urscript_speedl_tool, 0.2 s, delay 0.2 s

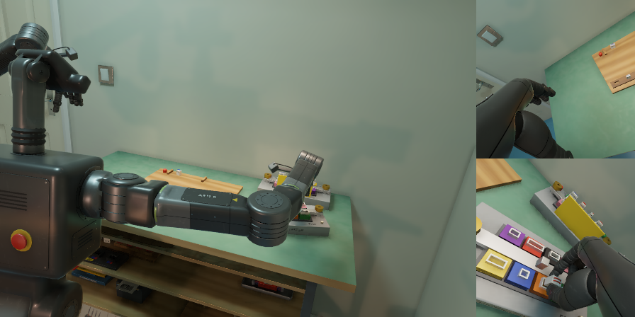R 233 510 980, 2 100 1, 9 -1 100, 1, tips 11 35 124, 16 57 125, 7 44 65, -10 42 58, -22 41 53. L -530 237 1027, 0 100 0, -14 0 -99, 96, tips 15 12 123, 21 -106 124, 4 -106 125, -13 -107 122, -28 -104 102. Base. Camera 598, 3 34 94, 100 -9 0

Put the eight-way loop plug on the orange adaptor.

speedl(in_tool([0.001, 0.004, 0.015, 0.00, 0.00, 0.00]), a=5) # right
rq_move(255) # right
set_thumb([0.000, 0.000, 0.000]) # right
set_index([0.000, 0.000, 0.000]) # right
set_middle([0.000, 0.000, 0.000]) # right
set_ring([0.000, 0.000, 0.000]) # right
set_little([0.000, 0.000, 0.000]) # right
speedl(in_tool([0.000, 0.000, 0.000, 0.00, 0.00, 0.00]), a=5) # left
rq_move(0) # left
set_thumb([0.000, 0.000, 0.000]) # left
set_index([0.000, 0.000, 0.000]) # left
set_middle([0.000, 0.000, 0.000]) # left
set_ring([0.000, 0.000, 0.000]) # left
set_little([0.000, 0.000, 0.000]) # left
set_base([0.000, 0.000, 0.00])
